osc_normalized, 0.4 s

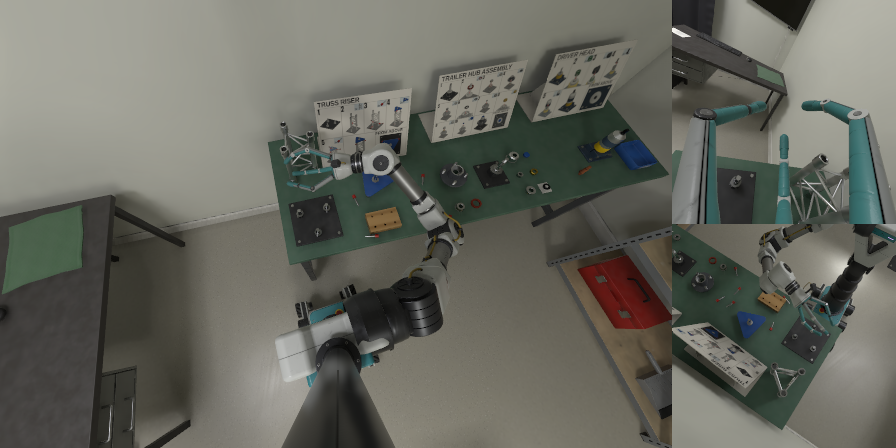R 531 -26 1151, 31 92 -26, 95 -32 -1, 62, tips 0 -37 200, 33 19 199, -32 19 200. Base. Camera 54 -26 1866, 34 -11 -93, -31 -95 0

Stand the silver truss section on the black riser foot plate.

[0.295, -0.126, -0.153, -0.164, 0.322, -0.128, 0.29, 0.000, 0.000, 0.000, 0.000, 0.000, 0.000, 0.000, 0.000, 0.000, 0.000, 0.000, 0.000]
